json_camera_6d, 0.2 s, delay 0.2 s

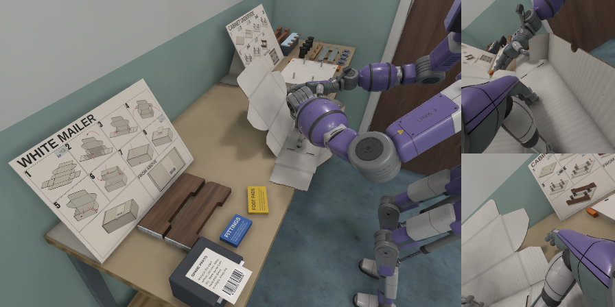R 301 -220 1240, -59 73 -35, -78 -39 49, 96, tips 15 -37 106, 21 130 107, 4 130 108, -13 131 104. L 256 -65 1084, 0 77 64, -32 61 -73, 90, tips 15 6 125, 21 -99 126, 3 -99 124, -13 -102 122. Base. Camera 1455, -1 -77 -63
{"right": {"position": [0.301, -0.220, 1.240], "rotation": [-0.219, -0.559, -0.799, -0.779, -0.393, 0.489], "gripper": 0.096, "thumb": [0.015, -0.037, 0.106], "index": [0.021, 0.130, 0.107], "middle": [0.004, 0.130, 0.108], "ring": [-0.013, 0.131, 0.104]}, "left": {"position": [0.256, -0.065, 1.084], "rotation": [0.946, 0.205, -0.252, -0.325, 0.607, -0.725], "gripper": 0.090, "thumb": [0.015, 0.006, 0.125], "index": [0.021, -0.099, 0.126], "middle": [0.003, -0.099, 0.124], "ring": [-0.013, -0.102, 0.122]}, "base": [0.000, 0.000, 0.000]}

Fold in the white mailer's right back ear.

{"right": {"position": [0.305, -0.208, 1.230], "rotation": [-0.153, -0.533, -0.832, -0.900, -0.272, 0.340], "gripper": 0.096, "thumb": [0.015, -0.037, 0.106], "index": [0.021, 0.130, 0.107], "middle": [0.004, 0.130, 0.109], "ring": [-0.013, 0.131, 0.104]}, "left": {"position": [0.258, -0.060, 1.086], "rotation": [0.944, 0.201, -0.262, -0.330, 0.594, -0.734], "gripper": 0.092, "thumb": [0.015, 0.006, 0.125], "index": [0.021, -0.102, 0.125], "middle": [0.004, -0.101, 0.125], "ring": [-0.013, -0.102, 0.122]}, "base": [0.000, 0.000, 0.000]}
